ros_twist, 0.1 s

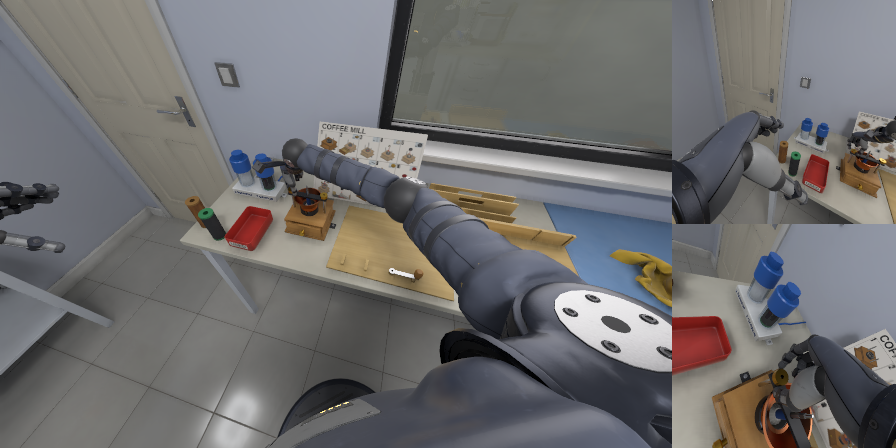R 746 -136 156, -1 -1 -100, 100 -1 -1, 16, tips 11 25 124, 20 69 125, 6 44 75, -10 41 67, -21 39 60. L 541 297 401, 28 -70 -65, -95 -12 -28, 96, tips 15 12 123, 21 -106 124, 4 -106 125, -13 -107 122, -28 -104 102. Base. Head -24 49. Camera 121 -30 671, 60 -27 -75, -41 -91 0

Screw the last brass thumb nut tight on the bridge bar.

right_twist: {linear: {x: 0.000, y: 0.000, z: 0.000}, angular: {x: 0.00, y: 0.00, z: 0.00}}
right_gripper: {position: 0.005}
right_thumb: {thumb_x: -0.002, thumb_y: 0.032, thumb_z: -0.002}
right_index: {index_x: 0.012, index_y: -0.020, index_z: 0.000}
right_middle: {middle_x: 0.000, middle_y: 0.000, middle_z: 0.000}
right_ring: {ring_x: 0.000, ring_y: 0.000, ring_z: 0.000}
right_little: {little_x: 0.000, little_y: 0.000, little_z: 0.000}
left_twist: {linear: {x: 0.000, y: 0.000, z: 0.000}, angular: {x: 0.00, y: 0.00, z: 0.00}}
left_gripper: {position: 0.096}
left_thumb: {thumb_x: 0.000, thumb_y: 0.000, thumb_z: 0.000}
left_index: {index_x: 0.000, index_y: 0.000, index_z: 0.000}
left_middle: {middle_x: 0.000, middle_y: 0.000, middle_z: 0.000}
left_ring: {ring_x: 0.000, ring_y: 0.000, ring_z: 0.000}
left_little: {little_x: 0.000, little_y: 0.000, little_z: 0.000}
cmd_vel: {linear: {x: 0.000, y: 0.000}, angular: {z: 0.00}}
head: {pan: 0.00, tilt: 0.00}
